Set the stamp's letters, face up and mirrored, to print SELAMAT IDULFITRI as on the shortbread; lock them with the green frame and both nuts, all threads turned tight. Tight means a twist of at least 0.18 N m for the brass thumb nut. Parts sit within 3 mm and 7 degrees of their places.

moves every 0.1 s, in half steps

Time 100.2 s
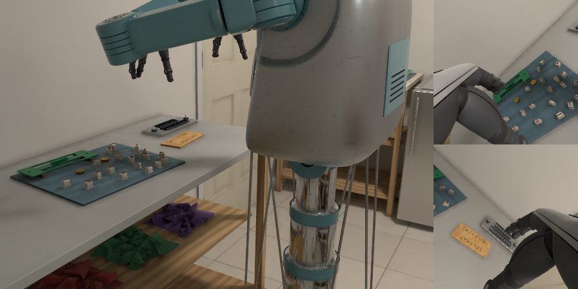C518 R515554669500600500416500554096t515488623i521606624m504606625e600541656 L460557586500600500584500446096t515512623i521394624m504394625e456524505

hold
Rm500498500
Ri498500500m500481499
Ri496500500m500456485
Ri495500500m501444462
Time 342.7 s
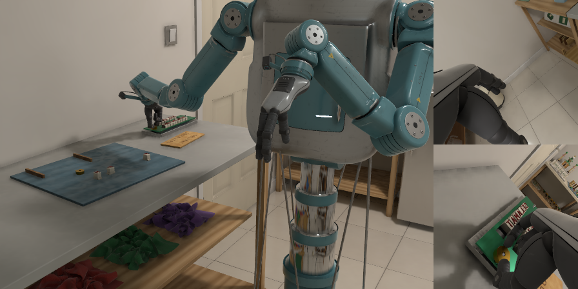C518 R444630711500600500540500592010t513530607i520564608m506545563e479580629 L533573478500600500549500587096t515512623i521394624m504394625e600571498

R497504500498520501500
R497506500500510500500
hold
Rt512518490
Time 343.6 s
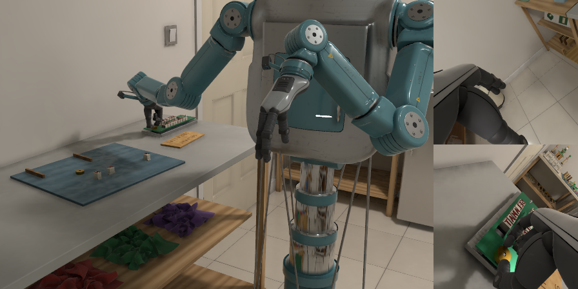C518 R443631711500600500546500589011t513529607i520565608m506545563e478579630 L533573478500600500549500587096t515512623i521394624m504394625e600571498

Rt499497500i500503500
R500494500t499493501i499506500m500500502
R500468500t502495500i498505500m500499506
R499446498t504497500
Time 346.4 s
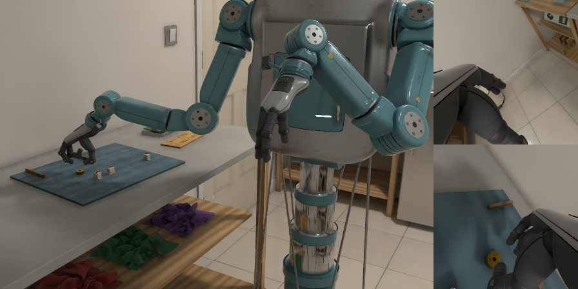C518 R399629602501600501403500523020t516522607i517571608m506544574e494589591 L533573478500600500549500587096t515512623i521394624m504394625e600571498

hold
hold
R503522500
R506542498
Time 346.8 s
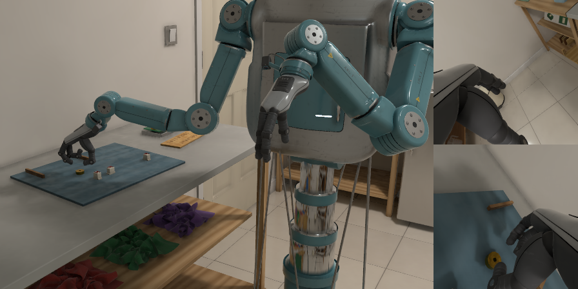C518 R399630601500600500403500523020t516522607i517571608m506544574e494589591 L533573478500600500549500587096t515512623i521394624m504394625e600571498

R504538499
R503520500
R500508500
hold
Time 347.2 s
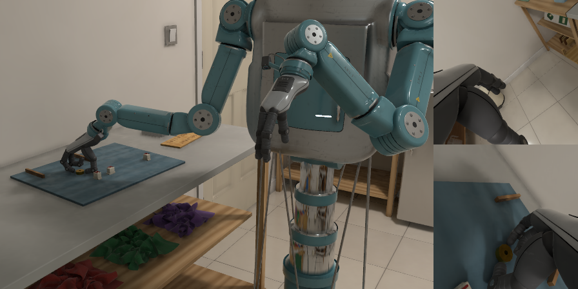C518 R400636601500600500403500523020t516522607i517571608m506544574e496590592 L533573478500600500549500587096t515512623i521394624m504394625e600571498

R500500500
hold
Rt501503500i500497500
Rt501505500i500495500
Ri500495500
Ri501495500
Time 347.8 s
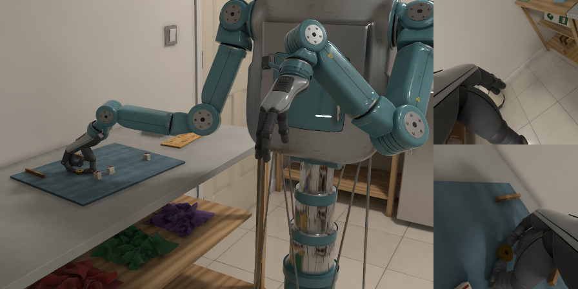C518 R400636601500600500403500523013t517527607i517566608m506544574e496590592 L533573478500600500549500587096t515512623i521394624m504394625e600571499

Ri501495500
Rt501502500
Rt500498499i500499499
Rt500502498i500497498m500500499
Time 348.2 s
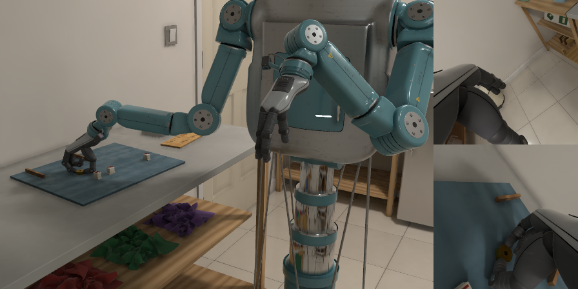C518 R400636601500600500403500523012t517526607i518564608m506544574e496590592 L533573478500600500549500587096t515512623i521394624m504394625e600571499

Rt500505497i501494497m500500497
Rt500508497i501493497
Ri501493497m500500497
Rt501508497i502490496m500500497
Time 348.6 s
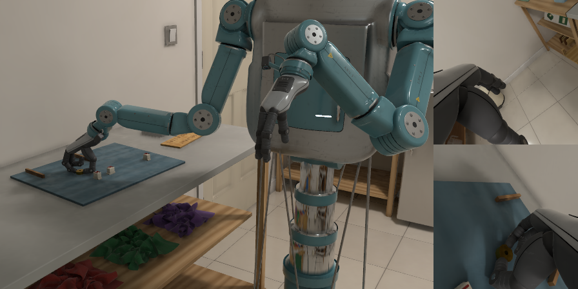C518 R400636601500600500403500523010t517528606i518563608m506544571e496590592 L533573478500600500549500587096t515512623i521394624m504394625e600571499

Rm500500497
Rm500500497
Rm500500497
R500500500
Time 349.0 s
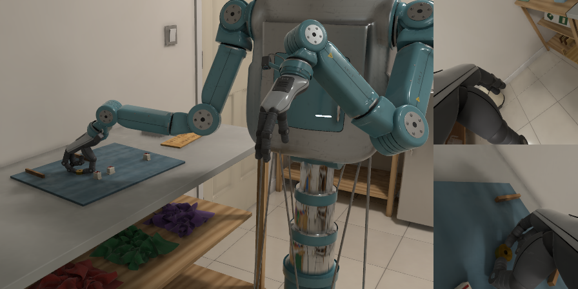C518 R400636601500600500403500523010t518529607i519563608m506544567e496590592 L533573478500600500549500587096t515512623i521394624m504394625e600571499

Rm500500497
R500494500
R500470500
R500446500t499507497m500501498
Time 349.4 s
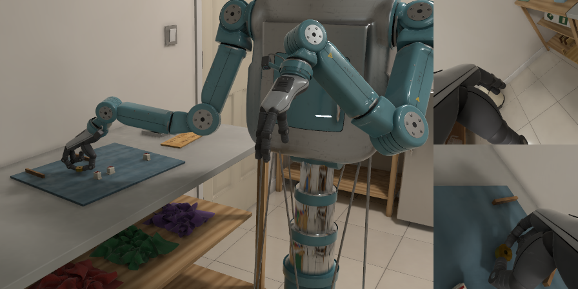C518 R400632601500600500403500523010t518529607i519563608m506544565e495590591 L532573478500600500549500587096t515512623i521394624m504394625e600571499

R500434500
R500436500
R500448500
R500462500
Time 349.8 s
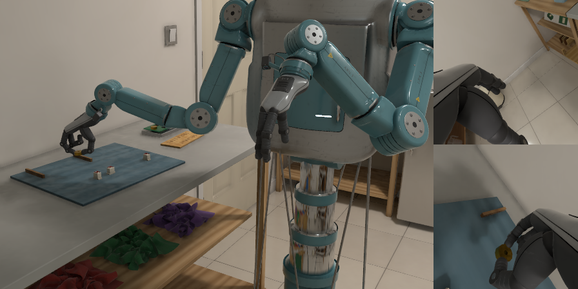C518 R400619601500600500403500523010t517529607i519563609m506545563e493589590 L532573478500600500549500587096t515512623i521394624m504394625e600571499

R497478500
hold
R500500500
hold
B499500500
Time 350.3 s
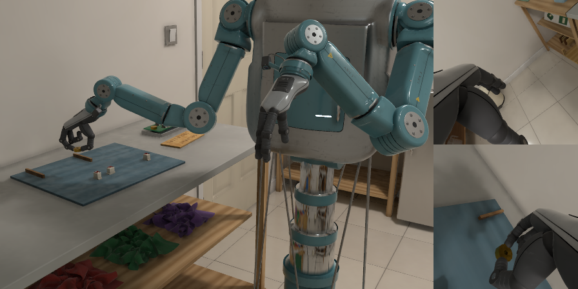C518 R400618601500600500403500523010t517529607i519563609m506545563e493588589 L533573478500600500549500587096t515512623i521394624m504394625e600571499

B492500497
B479500493
R503498503500500500500 B465500488
B453500484
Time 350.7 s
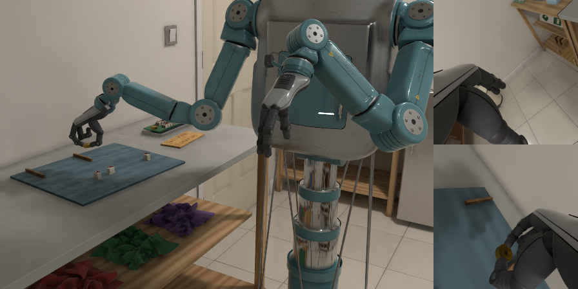C518 R404618612500600500403500525010t517529607i519563609m506545563e497588599 L534573486500600500551500586096t515512623i521394624m504394625e603571505

B446500482
B443500481
B445500482
B451500484
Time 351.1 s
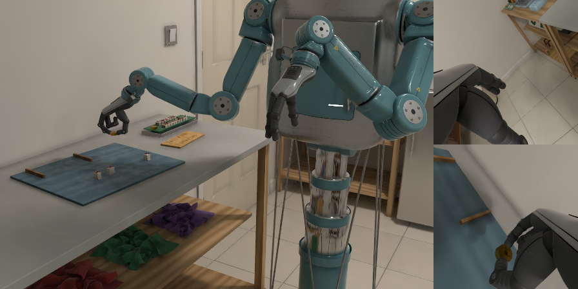C518 R420617647500600500405500531010t517529607i519563609m506545563e510588625 L542573514500600500556500583096t515512623i521394624m504394625e611571526

B462500487
B475500491
B488500495
B492499497
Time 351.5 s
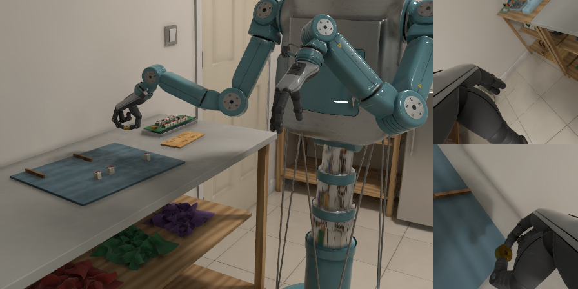C518 R427617660500600500406500533010t517529607i519563609m506545563e518588638 L545573523500600500558500581096t515512623i521394624m504394625e615571536

B484498495
B469496490
B456495485
B447494482
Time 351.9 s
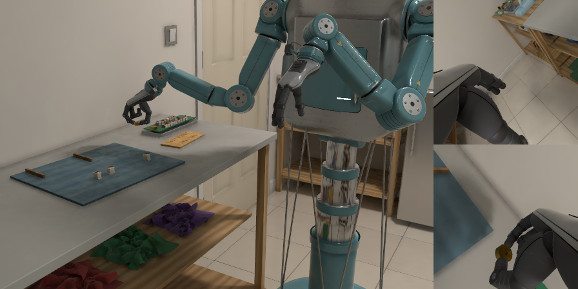C518 R435618679500600500407500536010t517529607i519563609m506545563e524588651 L549573539500600500561500579096t515512623i521394624m504394625e618571546

B443494481
R500500500 B444494482
B448495484
B457496486
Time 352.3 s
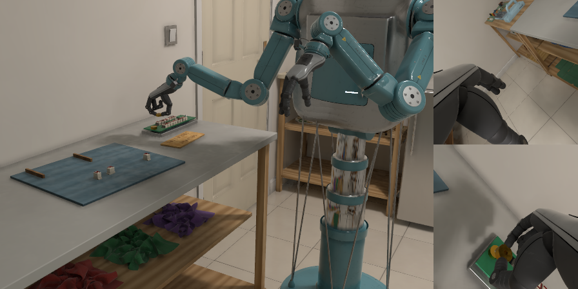C518 R449618707500600500409500541010t517529607i519563609m506545563e538588677 L556573561500600500565500576096t515512623i521394624m504394625e626571567

B469497489
B483498494
hold
hold
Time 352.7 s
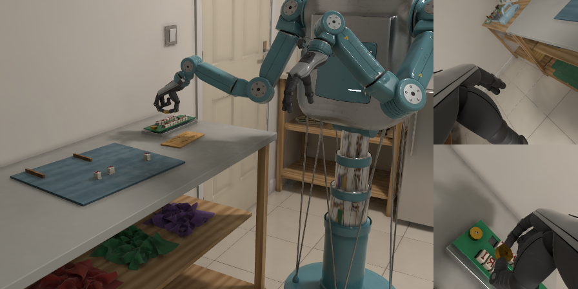C518 R456618718500600500410500543010t517529607i519563609m506545563e544588686 L559573569500600500567500575096t515512623i521394624m504394625e630571574

hold
hold
hold
Rt501506497
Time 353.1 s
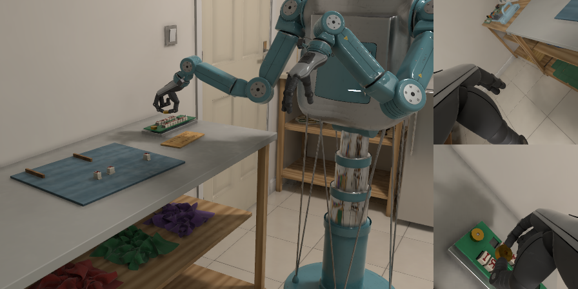C518 R455618717500600500410500543010t517529607i519563609m506545563e543588686 L559573569500600500567500575096t515512623i521394624m504394625e630571574

hold
hold
hold
R495500512500492500500
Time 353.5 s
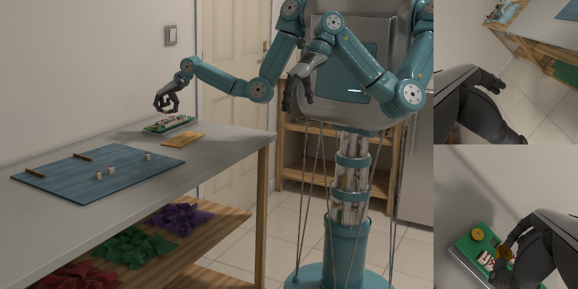C518 R455618717500600500409500542010t518529607i519563608m506545563e544588686 L559573569500600500567500575096t515512623i521394624m504394625e630571574

R487500524500480500500
R481500542500468500500
R478500558500456500500
R482500568500446500500
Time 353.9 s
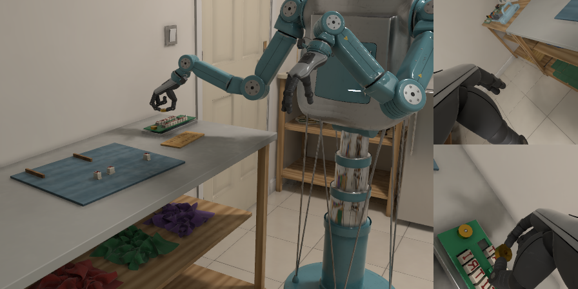C518 R452618726500600500402500521010t518529607i519563608m506545563e540588698 L559573569500600500567500575096t515512623i521394624m504394625e630571574

R489498573500440500500
R497498571498436501500
R507498567498436501500
R521498561498436501500i501490495
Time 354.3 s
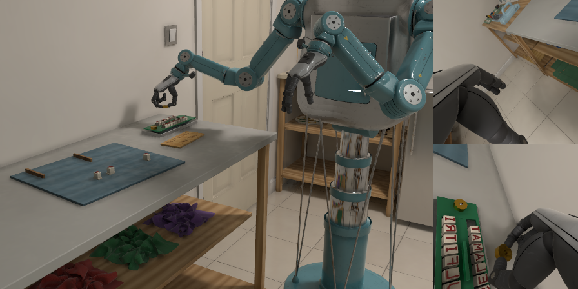C518 R451618741500600500403500475010t518529607i519563608m506545563e536582720 L559573569500600500567500575096t515512623i521394624m504394625e630571574

R532500556498436501500e489462570
R544506552500436500500
R553512547500438500500
R556516541500444500500
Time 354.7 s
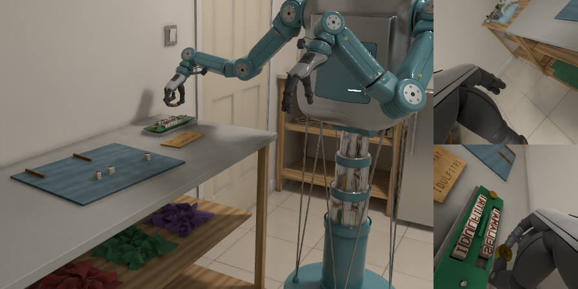C518 R462619753500600500429500430010t519529607i518563608m506545563e536574734 L559573569500600500567500575096t515512623i521394624m504394625e630571574

R556518531500452500500
R545518522500464500500
R530516514502476499500
R514510507502488499500
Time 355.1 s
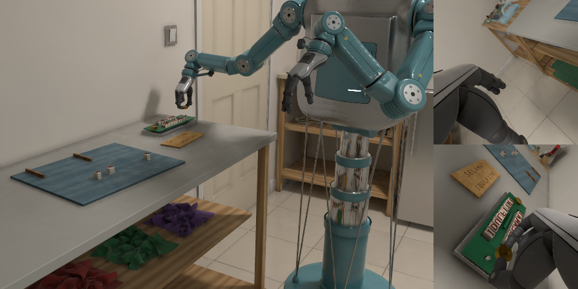C518 R470623758500600500447500415010t519529607i518563608m506545563e537571740 L559573569500600500567500575096t515512623i521394624m504394625e630571574

R504504502
hold
Rt499506498
hold
hold
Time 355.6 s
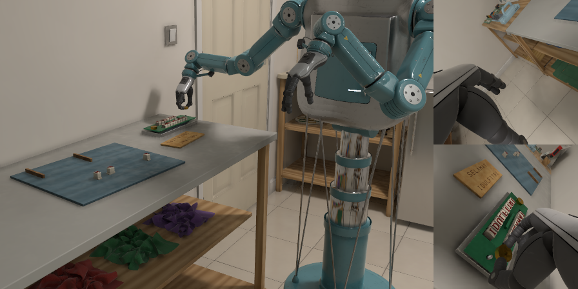C518 R470623758500600500448500415010t518529607i518563608m506545563e537570741 L559573569500600500567500575096t515512623i521394624m504394625e630571574

R499500498
hold
hold
hold
R500502497
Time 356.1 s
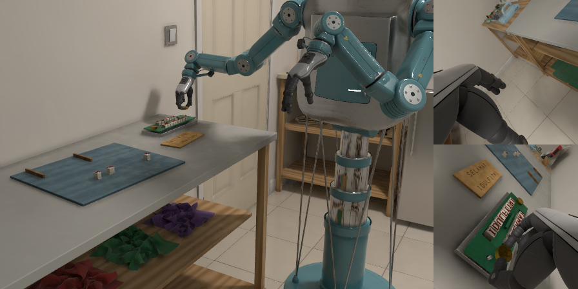C518 R470623758500600500448500415010t518529607i518563608m506545563e537570740 L559573569500600500567500575096t515512623i521394624m504394625e630571574

R502506496
R503510497
R503510497
R503510497
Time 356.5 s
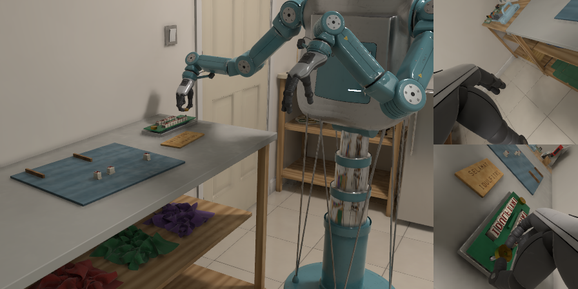C518 R471625757500600500448500415010t518529607i518563608m506545563e537571740 L559573569500600500567500575096t515512623i521394624m504394625e630571574

R502510499
R502512499
R499512498
R500512500
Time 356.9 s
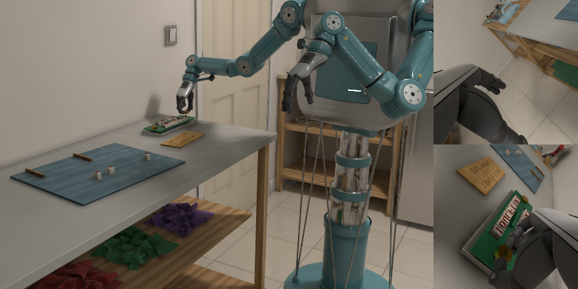C518 R471628756500600500448500415010t518529607i518563608m506545563e537572740 L559573569500600500567500575096t515512623i521394624m504394625e630571574

R500510500
R500510500
R500510500
R500510500
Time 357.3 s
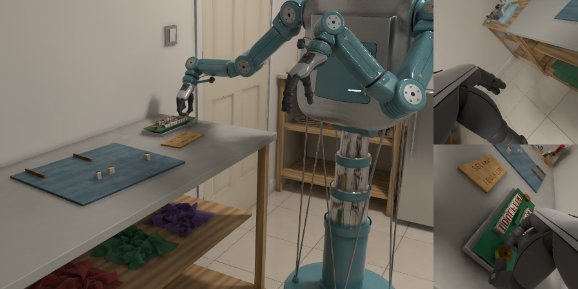C518 R471630757500600500448500415010t518529607i518563608m506545563e537571739 L559573569500600500567500575096t515512623i521394624m504394625e630571574

R500510500
R500508500
R500506500t499506497
R500500500
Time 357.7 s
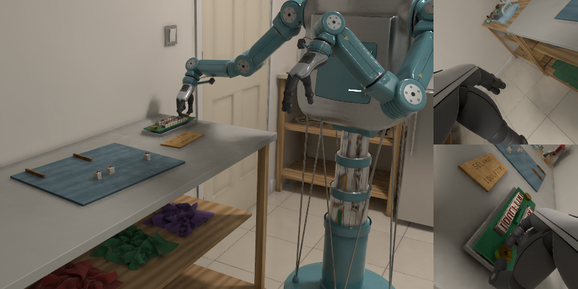C518 R471631757500600500448500415010t518528607i518563608m506545563e536571740 L559573569500600500567500575096t515512623i521394624m504394625e630571574

hold
hold
hold
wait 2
R500500500500540500500
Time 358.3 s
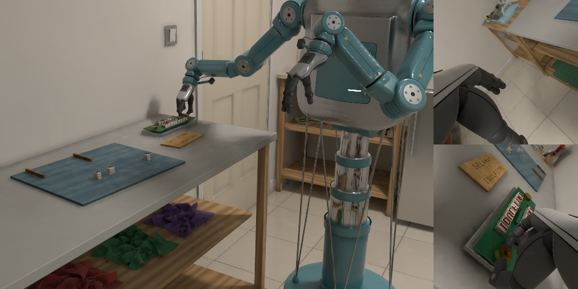C518 R471631757500600500448500415010t518528607i518563608m506545563e537571739 L559573569500600500567500575096t515512623i521394624m504394625e630571574

R500500500501580502500t498505497i501492495
R501500502501602502500t498504498i501492496e567580427
R501500502500612500500t499504498i501493496
R501500502500616500500e534554395
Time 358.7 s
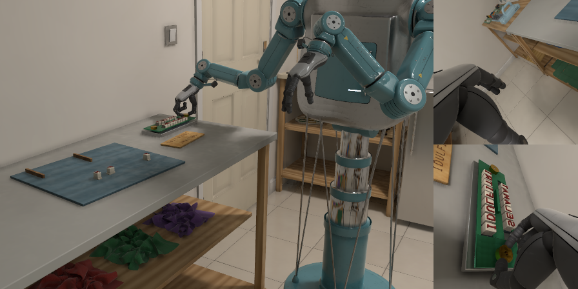C518 R471631757500600500405500468010t516528607i518563608m506545563e550586726 L559573569500600500567500575096t515512623i521394624m504394625e630571574

R503500500500618500500
R504500502500618500500e487520377
R503500500501618502500
R503498500501588502500
